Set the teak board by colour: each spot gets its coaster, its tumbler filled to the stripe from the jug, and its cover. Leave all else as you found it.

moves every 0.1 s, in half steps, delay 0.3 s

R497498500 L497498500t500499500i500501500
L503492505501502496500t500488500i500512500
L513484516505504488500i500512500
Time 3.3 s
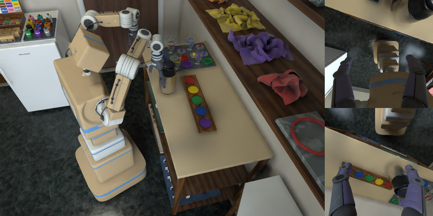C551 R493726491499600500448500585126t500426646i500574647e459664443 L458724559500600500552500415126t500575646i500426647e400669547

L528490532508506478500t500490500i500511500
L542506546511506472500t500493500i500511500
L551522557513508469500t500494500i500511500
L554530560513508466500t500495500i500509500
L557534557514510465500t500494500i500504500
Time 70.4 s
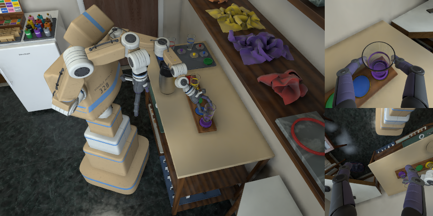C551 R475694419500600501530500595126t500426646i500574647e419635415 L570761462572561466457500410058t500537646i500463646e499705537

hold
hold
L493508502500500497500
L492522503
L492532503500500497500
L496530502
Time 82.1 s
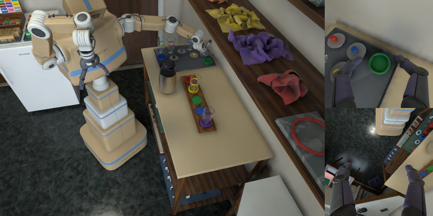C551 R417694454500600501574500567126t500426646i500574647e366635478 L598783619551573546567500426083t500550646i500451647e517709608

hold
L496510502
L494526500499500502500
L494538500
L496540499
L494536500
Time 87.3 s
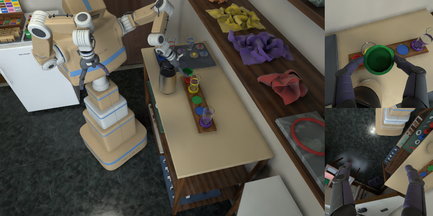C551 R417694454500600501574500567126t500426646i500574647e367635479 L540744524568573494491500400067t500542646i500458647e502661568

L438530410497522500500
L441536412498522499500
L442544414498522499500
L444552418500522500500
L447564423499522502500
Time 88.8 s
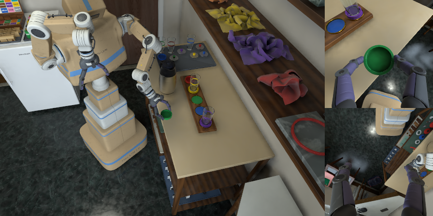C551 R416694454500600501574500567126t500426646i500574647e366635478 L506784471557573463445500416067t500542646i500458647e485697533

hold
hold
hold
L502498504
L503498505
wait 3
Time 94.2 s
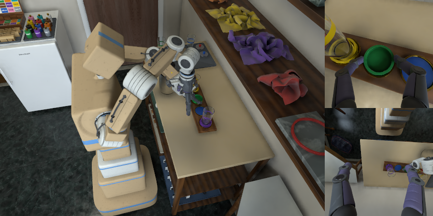C551 R522694420499600500478500598126t500426646i500574647e476635388 L562792511560573531546500411067t500542646i500458647e486708518

Lt500493499i500511499
Lt500501500i500501500
Lt500502500i500498500
Lt500503500i500496500
Lt500506500i500492500
Lt500507500i500492500
Lt500505500
Lt500501500i500499500
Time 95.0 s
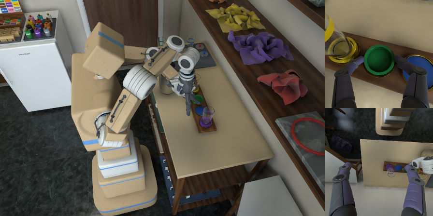C551 R522694420499600500478500598126t500426646i500574647e476635388 L562792511561573531545500411072t500545646i500456646e486709519

L497482500t500499500
L497456500
L499426502
L499400502
L497386500
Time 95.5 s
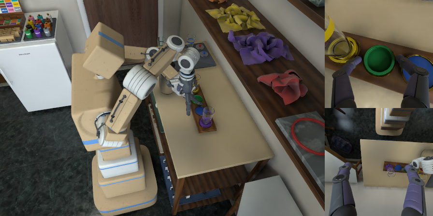C551 R522694420499600500478500598126t500426646i500574647e476635388 L562792511561573531545500411084t500551646i500450647e486708519

L497384500
L494384510
L485392527
L473412553499498502500
L462438581499496502500
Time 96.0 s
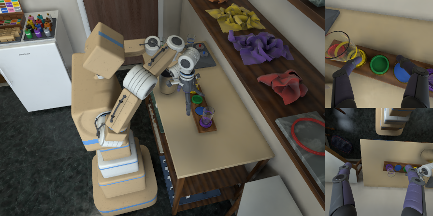C551 R522694420499600500478500598126t500426646i500574647e476635388 L562768511561573531545500411084t500550646i500450647e485692523

L453462597499496504500
L451474603
L450478605500496503500
L450484605499496502500
L450488605497496503500
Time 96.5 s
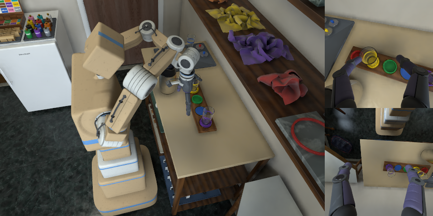C551 R522694420499600500478499598126t500426646i500574647e476635388 L555748526560574531547500412083t500550646i500450647e478678540

L450490607e434498577
L448494606500496503500
L451496600500496503500
L450498605500496503500
L451500603
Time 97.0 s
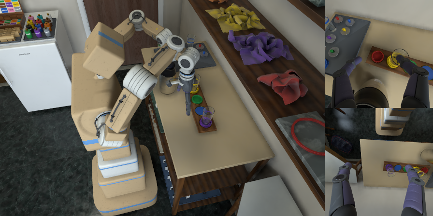C551 R522694420499600500478500598126t500426646i500574647e476635388 L542745554557575532549499413083t500550646i500450647e462676563

L450502605499496502500
L450504602499496502500
L451506600500496503500
L450510602
L450512602499498502500
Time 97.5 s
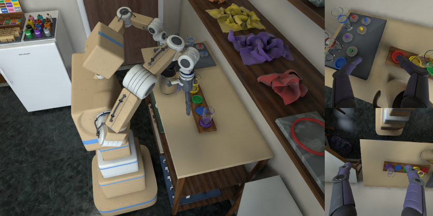C551 R522694420499600500478500598126t500426646i500574647e476635388 L529745581555577533551500414083t500550646i500450647e442681579

L450516605499496502500
L452520599
L452526599500496503500e474516506
L455534593e480514504
L457544587500496500500
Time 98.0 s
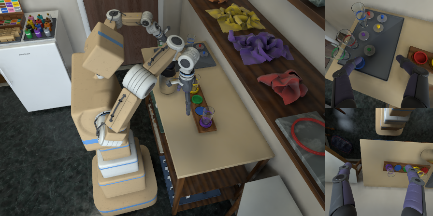C551 R522694420499600500478500598126t500426646i500574647e476635388 L516749608553578533553499415083t500550646i500450647e425689585

L464550569
L476548543502498501500
L489534519
L495514503
hold
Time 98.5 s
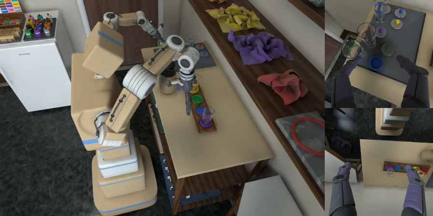C551 R522694420499600500478500598126t500426646i500574647e477635388 L505760631551579533556499417083t500550646i500450647e419693587

hold
hold
hold
hold
hold
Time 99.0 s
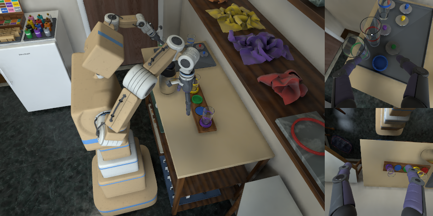C551 R522694420499600500478500598126t500426646i500574647e477635387 L503765634550579534556500417083t500550646i500450647e420695587

L500496494
hold
L500496494
hold
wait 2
L497516497
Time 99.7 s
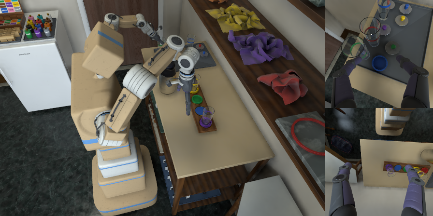C551 R522694420499600500478500598126t500426646i500574647e477635388 L504765634550579534556500417083t500550646i500450647e420695587

L497540497
L495556496500498500500
L495560496
L495562496
L495564496
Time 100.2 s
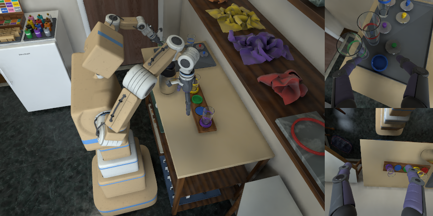C551 R522694420499600500478500598126t500426646i500574647e477635388 L504771634550580534556500417083t500550646i500450647e421696587

L497564497500500500500
L498562496
L498554496
L498540496
L498524496
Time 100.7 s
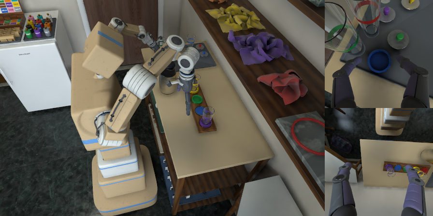C551 R522694420499600500478500598126t500426646i500574647e477635388 L503789634549580534557500418083t500550646i500450647e426702586

hold
hold
hold
hold
Lt500496500i500505500
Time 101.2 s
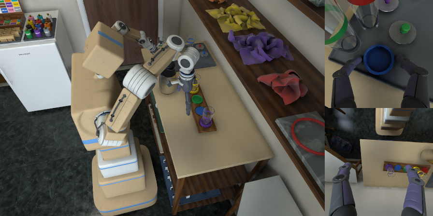C551 R522694420499600500478500598126t500426646i500574647e477635388 L503797633550580534557500418083t500550646i500450647e430707585

hold
Lt500496500i500505500
Li500505500
Lt500498500i500505500
Lt500498500i500505500
Lt500499500i500503500
Lt500494500i500510499
Lt500488499i500518497
Lt500486499i500520497
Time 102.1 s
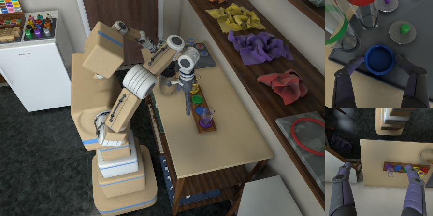C551 R522694420499600500478500598126t500426646i500574647e477635388 L503797633550580534557500418072t500546646i500457647e430707585

L497492497t500484499i500522497
L498470496500502500500t500484498
L500442494500506500500
L503414487500510500500
L507400477500514500500
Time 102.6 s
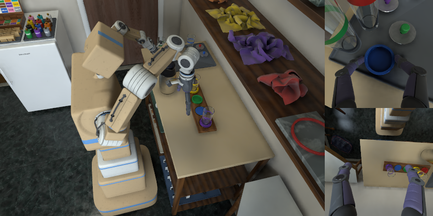C551 R522694420499600500478500598126t500426646i500574647e477635388 L503796633550580534557500418068t500544646i500459646e430706585

L513396464500516500500
L519398450500518500500e482466500
Re501504508 L525408437499518502500e493468499
L528414427499518502500e501474498
L532426417500518500500e508476497
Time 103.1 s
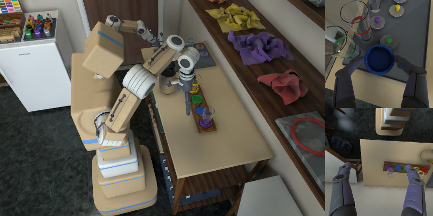C551 R522694420499600500478500598126t500426646i500574647e477635388 L506774628553579529547500412068t500544646i500459646e421698587

L535434414500518500500
L537442405499518502500
L538448404499518502500
L538456404500518500500
L539460402498518499500
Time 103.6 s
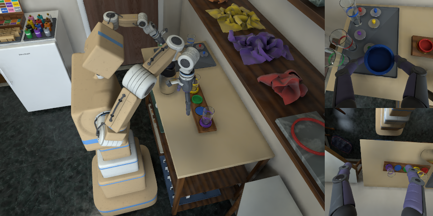C551 R522694420499600500478500598126t500426646i500574647e476635388 L514755608557580520533500405068t500544646i500459646e420692586

L539468399498516499500
L540474398500518500500
L539478396500518500500e556470477
L540484395499518502500
L540488398498518499500
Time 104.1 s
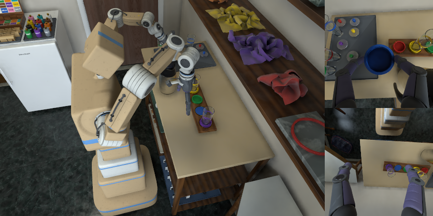C551 R522694420499600500478500598126t500426646i500574647e476635388 L525746583560579511518500402068t500544646i500459646e429685584

L539492396498518499500
L539498396500518500500
L540502398500518500500
L542508396500518500500
L540512398498518499500e562494453
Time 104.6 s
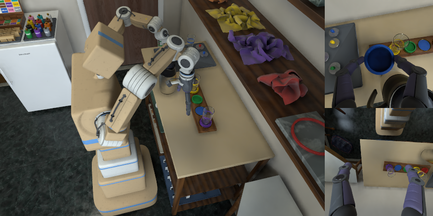C551 R522694420499600500478500598126t500426646i500574647e476635388 L536743556560580501502500400068t500544646i500459646e443679578

L539518396498518499500e564500447
L538524401500518500500
L538530401500518500500
L538538404498518499500
L534548408500518497500
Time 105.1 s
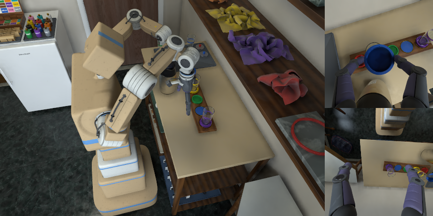C551 R522694420499600500478500598126t500426646i500574647e476635388 L548747530559580492486500401068t500544646i500459646e460677566

L533556415500516497500
L530568423501516498500
L525578434500518500500
L517586449498518499500
L513586466500516497500
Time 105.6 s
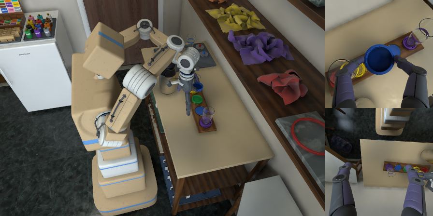C551 R522694420499600500478500598126t500426646i500574647e476635388 L558760506558580482471500404068t500544646i500459646e474685551

L506574481500512497500
L502558491498510499500
L498530499
hold
L496496502501500498500
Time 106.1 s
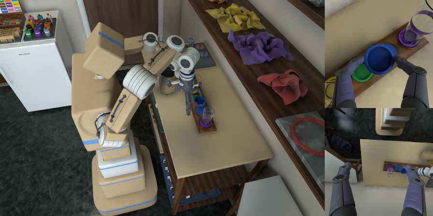C551 R522694420499600500478500598126t500426646i500574647e476635388 L562781496555580474458499409068t500544646i500459646e481699541

hold
hold
hold
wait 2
L497498503
hold
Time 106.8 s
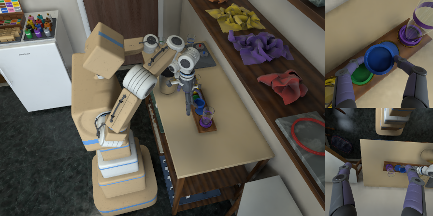C551 R522694420499600500478500598126t500426646i500574647e476635388 L562784496555580474457500410068t500544646i500459646e481702540

hold
hold
L502502486
L507510474
L510512464
L511512462
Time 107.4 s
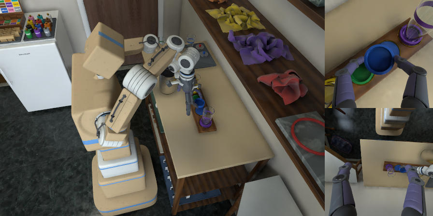C551 R522694420499600500478500598126t500426646i500574647e476635388 L562784496555580474457500410068t500544646i500459646e481702541

L509516468
L504522477
L499522489
L497518497
L497510500
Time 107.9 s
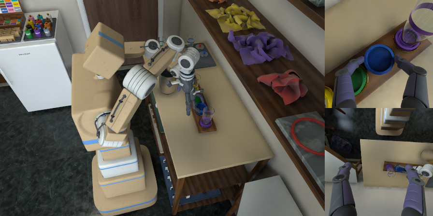C551 R522694420499600500478500598126t500426646i500574647e476635388 L565788489554580474457500410068t500544646i500459646e484706532

hold
hold
hold
Lt500493500i500512499
L497498500t500499500i500500501
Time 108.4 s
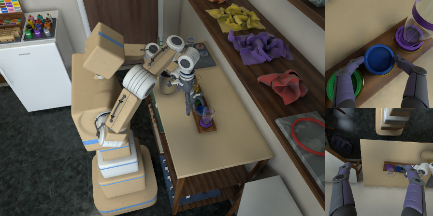C551 R522694420499600500478500598126t500426646i500574647e476635388 L566792487555580474457500410068t500544646i500459646e484710530

Lt500502500i500498500
Lt500504500i500496500
Lt500507500i500493500
Lt500507500i500493500
Lt500505500i500496500
Lt500499500
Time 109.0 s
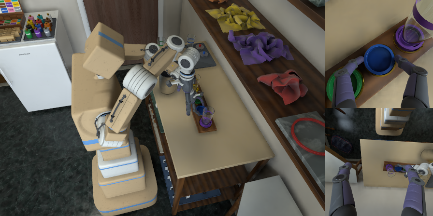C551 R522694420499600500478500598126t500426646i500574647e476635388 L566792487555580474457500410075t500547646i500455647e484710530

L497482500t500498500
L497456500
L496426507500498500500
L496404520501494498500
L495396540501490498500
